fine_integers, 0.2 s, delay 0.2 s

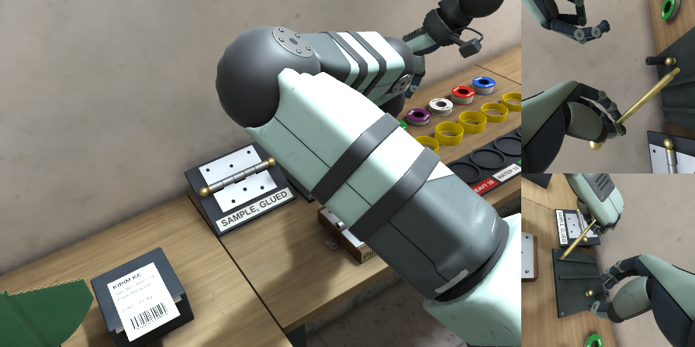R 532 -62 191, 2 9 -100, 74 67 8, 30, tips 13 18 104, 20 61 105, 5 61 105, -9 34 56. L 569 79 182, 59 32 -74, -69 69 -24, 1, tips 11 -24 106, 19 -37 99, 3 -38 98, -8 -34 56. Base. Camera -7 477 646, 69 -32 -65, -50 -86 -10
53234,-6174,19063,-12702,-28546,-1387,2976,1296,1830,10415,2002,6079,10544,539,6052,10518,-867,3380,5585,56901,7905,18211,-10199,21828,646,145,1100,-2372,10588,1932,-3721,9899,303,-3833,9842,-827,-3403,5555,0,0,0

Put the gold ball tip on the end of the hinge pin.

58764,-5781,14450,-5107,-30783,-2260,2963,1306,1810,10416,2006,6085,10542,535,6114,10497,-869,3379,5595,51553,15981,13350,-16285,23217,1918,0,1151,-4010,10124,1753,-3373,9697,437,-3436,9603,-830,-3403,5565,-2,3,4
